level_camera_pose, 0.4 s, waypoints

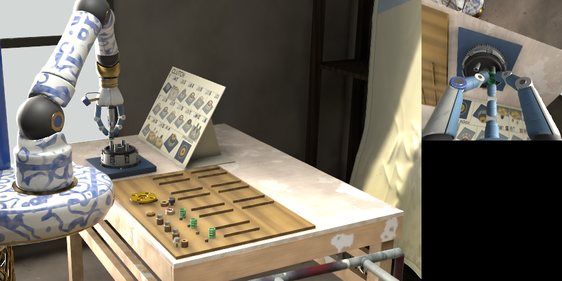R -320 580 2045, 1 100 0, -25 0 97, 13, tips 0 -14 147, 12 7 147, -13 8 146. Base. Camera 708, 0 29 96, 100 -1 0
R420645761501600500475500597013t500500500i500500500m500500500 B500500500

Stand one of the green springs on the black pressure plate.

R420647762501600500475500597000t500504498i493495496m505497498
